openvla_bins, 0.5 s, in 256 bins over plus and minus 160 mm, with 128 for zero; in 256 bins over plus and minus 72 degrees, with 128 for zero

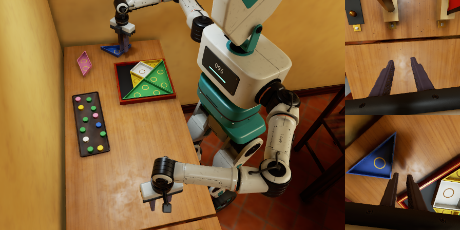R -267 -367 1566, -7 62 78, 85 45 -27, 20. L -46 315 994, -8 62 78, -95 20 -26, 40. Base. Camera 1096, 8 -61 -79

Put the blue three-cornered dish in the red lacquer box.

115 117 151 128 128 128 40 128 128 128 128 128 128 79 128 128 128
